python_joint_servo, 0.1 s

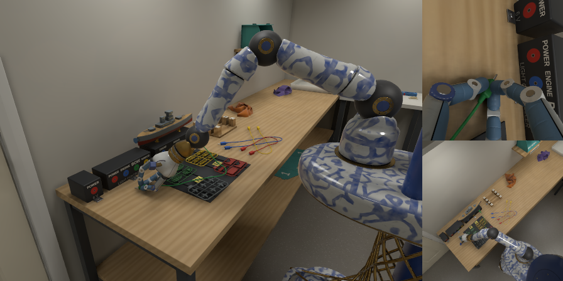R joints -17 61 15 90 3 -17 41, 657 336 20, 61 42 -67, 77 -53 36, 6, tips 0 -14 145, 4 2 145, -10 8 146. Torso joints 578. Base. Camera 51 842 514, 50 -76 -41, -84 -55 0
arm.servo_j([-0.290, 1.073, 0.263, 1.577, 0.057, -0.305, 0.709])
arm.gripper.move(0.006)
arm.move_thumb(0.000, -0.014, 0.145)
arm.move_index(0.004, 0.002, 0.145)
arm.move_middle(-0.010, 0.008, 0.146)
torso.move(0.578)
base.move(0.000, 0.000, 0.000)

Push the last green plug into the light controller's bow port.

arm.servo_j([-0.386, 0.990, 0.158, 1.633, 0.220, -0.324, 0.732])
arm.gripper.move(0.000)
arm.move_thumb(0.000, -0.007, 0.142)
arm.move_index(-0.001, -0.001, 0.142)
arm.move_middle(-0.001, 0.000, 0.140)
